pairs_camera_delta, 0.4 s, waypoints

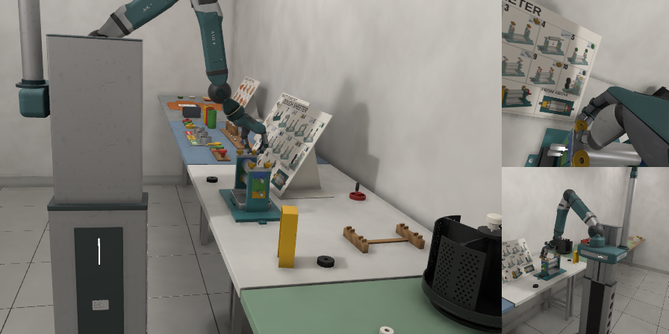R 11 -59 1618, -2 86 51, 99 10 -14, 15, tips 10 32 123, 22 62 125, 5 62 124. Base. Camera 1389, 6 -96 -26

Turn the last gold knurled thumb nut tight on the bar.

position x=+0 y=+0 z=-1 rotation rx=-0.1 ry=+0.4 rz=+0.1 grip=+13 thumb thumb_x=+1 thumb_y=-8 thumb_z=+0 index index_x=+0 index_y=+8 index_z=+0 middle middle_x=+0 middle_y=+8 middle_z=+0 | base forward=+0 left=+0 turn_left=+0.0
